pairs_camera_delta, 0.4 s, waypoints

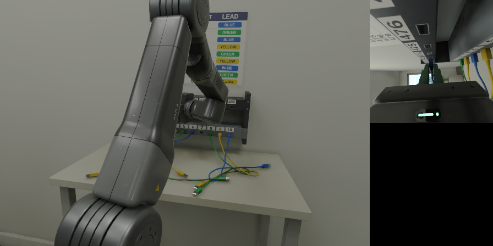R -70 -75 920, -72 -17 67, -3 97 22, 10. Base. Camera 1144, 3 -98 -22

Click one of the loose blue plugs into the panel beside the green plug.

position x=+2 y=-3 z=+13 rotation rx=+0.0 ry=+1.0 rz=+0.3 grip=-10 | base forward=+0 left=+0 turn_left=+0.0
